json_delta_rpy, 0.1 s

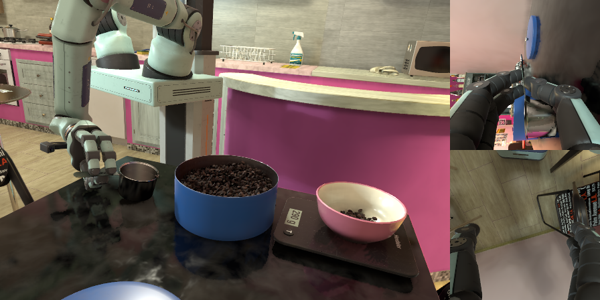R 659 62 977, 0 0 -100, 0 100 0, 152, tips 0 -92 177, 15 90 178, -15 90 178. L 500 520 816, 22 97 -10, 9 -13 -99, 0, tips 0 8 176, 15 -11 177, -15 -10 178. Camera 760 1061 1074, -71 -62 -33, -67 74 6

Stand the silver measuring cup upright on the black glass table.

{"left": {"rotation": {"roll": -0.8, "pitch": 0.8, "yaw": -0.5}, "thumb": {"thumb_x": 0.0, "thumb_y": 14.0, "thumb_z": 6.0}, "index": {"index_x": 0.0, "index_y": -10.0, "index_z": 5.0}, "middle": {"middle_x": 0.0, "middle_y": -14.0, "middle_z": 6.8}}}
